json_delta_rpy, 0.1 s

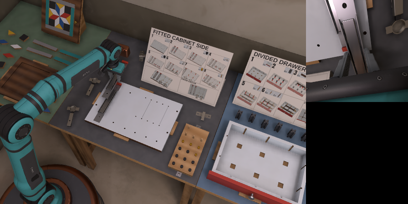R 665 -269 59, 0 1 -100, 19 98 1, 34. Camera -249 -678 1425, 51 11 -85, 21 -98 -1

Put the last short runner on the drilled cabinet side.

{"arm": {"position": {"x": -20.5, "y": -10.1, "z": 0.1}, "grip": 0.22}}
